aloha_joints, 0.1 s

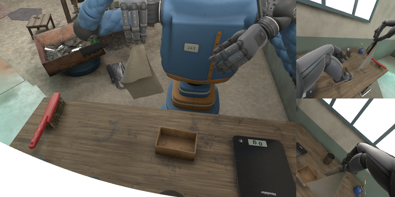R joints 103 41 -37 114 66 -102 42, 542 -201 1187, 33 10 -94, 91 24 35, 0, tips 15 38 124, 24 49 124, 6 49 125, -13 48 121. L joints 75 22 -28 125 63 -90 81, 484 14 1108, -8 -76 -64, -98 17 -9, 47, tips 17 -15 124, 26 -78 125, 6 -78 124, -15 -79 121. Torso joints 232. Camera 1049 -83 1478, -69 -14 -71, -17 99 -4
[1.316, 0.380, -0.483, 2.188, 1.106, -1.564, 1.409, 0.49, 0.017, -0.015, 0.124, 0.026, -0.078, 0.125, 0.006, -0.078, 0.124, -0.015, -0.079, 0.121, 1.802, 0.719, -0.645, 1.983, 1.148, -1.787, 0.727, 0.00, 0.015, 0.038, 0.124, 0.024, 0.049, 0.124, 0.006, 0.049, 0.125, -0.013, 0.048, 0.121, 0.232]

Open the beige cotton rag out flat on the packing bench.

[1.316, 0.380, -0.483, 2.189, 1.105, -1.563, 1.409, 0.49, 0.017, -0.015, 0.124, 0.026, -0.078, 0.125, 0.006, -0.078, 0.125, -0.016, -0.079, 0.121, 1.802, 0.719, -0.645, 1.983, 1.149, -1.787, 0.727, 0.00, 0.019, 0.062, 0.115, 0.023, 0.036, 0.119, 0.006, 0.042, 0.122, -0.013, 0.048, 0.121, 0.232]
